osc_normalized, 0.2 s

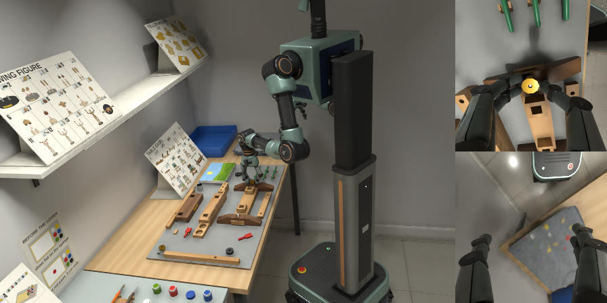R 433 -238 162, 0 0 -100, 0 100 0, 126, tips 0 -75 146, 12 74 147, -12 74 147. L 274 277 65, 0 0 -100, -94 -33 0, 29, tips 0 24 145, 12 -22 146, -12 -23 146. Base. Camera -980 1276 992, 74 -52 -42, -62 -77 -15

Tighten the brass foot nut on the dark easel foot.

[0.000, 0.000, 0.000, 0.000, 0.000, 0.000, -1.00, 0.000, 0.000, 0.000, 0.000, 0.000, 0.000, 0.000, 0.000, 0.000, 0.002, -0.005, 0.002, 0.002, 0.002, 0.658, 0.54, 0.000, 0.000, 0.000, 0.000, 0.000, 0.000, 0.000, 0.000, 0.000, 0.000, 0.000, 0.000]
